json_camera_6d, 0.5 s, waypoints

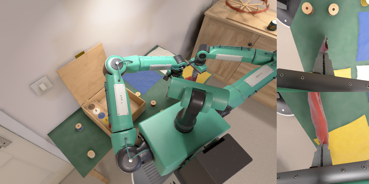R 389 -117 1107, 2 58 81, -50 -69 51, 2. L 228 -44 1059, 1 58 82, -49 -71 51, 2. Base. Camera 1019, -2 -58 -82
{"right": {"position": [0.389, -0.117, 1.107], "rotation": [-0.864, 0.419, -0.278, -0.503, -0.695, 0.514], "gripper": 0.002}, "left": {"position": [0.228, -0.044, 1.059], "rotation": [-0.869, 0.409, -0.277, -0.494, -0.706, 0.507], "gripper": 0.002}, "base": [0.000, 0.000, 0.000]}

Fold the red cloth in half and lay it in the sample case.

{"right": {"position": [0.391, -0.116, 1.106], "rotation": [-0.869, 0.417, -0.267, -0.494, -0.700, 0.516], "gripper": 0.001}, "left": {"position": [0.229, -0.045, 1.059], "rotation": [-0.871, 0.411, -0.270, -0.491, -0.709, 0.506], "gripper": 0.002}, "base": [0.000, 0.000, 0.000]}
